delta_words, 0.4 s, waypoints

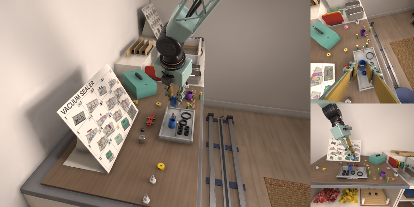R 100 494 807, 13 90 42, 85 12 -52, 31. Base. Camera 674, 1 55 84, 100 -2 0

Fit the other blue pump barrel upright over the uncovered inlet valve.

R right 4 down 45 away 35 tipaway 11 ccw 3 tipright 12 close 31 B500500500
